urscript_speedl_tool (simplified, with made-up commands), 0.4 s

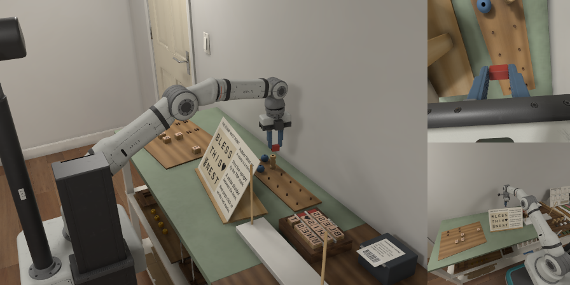R 190 796 1498, 0 100 -1, 97 0 24, 29. Base. Camera 978, -2 46 89, 100 5 0

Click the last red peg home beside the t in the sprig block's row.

speedl(in_tool([-0.001, 0.000, 0.000, 0.00, 0.00, 0.00]), a=5)
rq_move(255)
set_base([-0.072, 0.000, 0.000])
